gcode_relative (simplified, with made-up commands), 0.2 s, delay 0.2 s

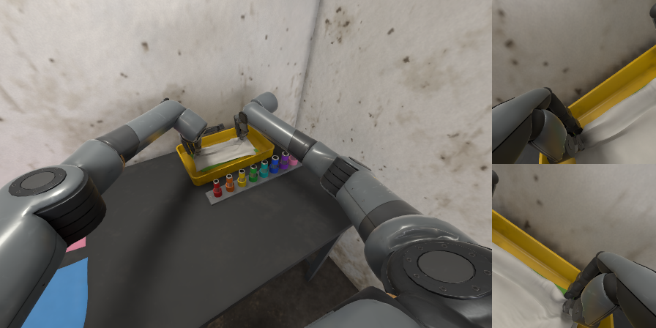R 781 -278 840, 9 7 -99, 99 13 10, 0, tips 18 33 123, 23 47 124, 6 47 124, -13 48 121. L 753 -79 840, 12 -3 -99, -98 -16 -11, 0, tips 16 -32 123, 24 -48 124, 6 -47 124, -13 -47 121. Base. Camera 127 -32 1311, 68 -28 -68, -38 -92 0

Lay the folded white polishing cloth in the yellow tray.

T1 G91 G1 X0.0 Y0.0 Z0.0 A0.0 B0.0 C0.0 S50.1
T1 M100 (thumb) -0.3 -20.0 0.5
T1 M100 (index) 2.3 16.3 -1.5
T1 M100 (middle) 0.0 17.1 -1.1
T1 M100 (ring) -0.7 13.6 -2.0
T2 G91 G1 X0.0 Y0.0 Z0.0 A0.0 B0.0 C0.0 S51.9
T2 M100 (thumb) -0.8 21.8 1.5
T2 M100 (index) 2.3 -20.1 -1.4
T2 M100 (middle) 0.0 -18.4 -1.0
T2 M100 (ring) -1.2 -11.0 -0.6
